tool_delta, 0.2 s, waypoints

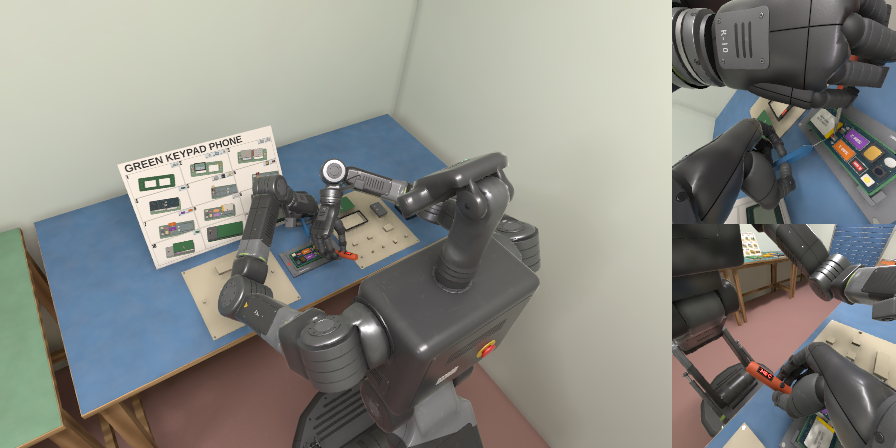R 91 935 739, 43 84 -32, -60 1 -80, 13, tips 15 32 124, 21 60 126, 4 60 125, -13 60 122, -28 56 109. L -14 975 873, -6 99 14, -90 0 -43, 2, tips 18 -34 107, 20 -57 108, 6 -45 63, -10 -43 56, -22 -42 51. Base. Camera 1015, 6 74 67, 100 -9 0

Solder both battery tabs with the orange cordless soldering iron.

R500500500500500500487t500514496i500491497m500496498r500499499l500500500 L500500500500500500498t500495498i501506496m500500501r500500501l501500501 B500500500
